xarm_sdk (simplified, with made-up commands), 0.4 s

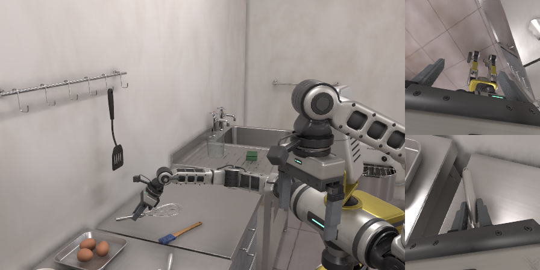R 516 -612 19, 60 -14 -79, -23 -97 -1, 19. L 376 223 411, 0 0 -100, 0 -100 0, 110. Camera 760 646 719, -39 -88 -28, -91 40 -1
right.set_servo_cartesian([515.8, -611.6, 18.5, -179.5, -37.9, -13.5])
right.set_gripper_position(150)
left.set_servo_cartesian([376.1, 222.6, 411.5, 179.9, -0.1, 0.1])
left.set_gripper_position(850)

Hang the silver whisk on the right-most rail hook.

right.set_servo_cartesian([515.7, -611.4, 60.3, -179.6, -37.9, -13.4])
right.set_gripper_position(0)
left.set_servo_cartesian([376.0, 222.2, 453.3, 179.9, 0.0, 0.1])
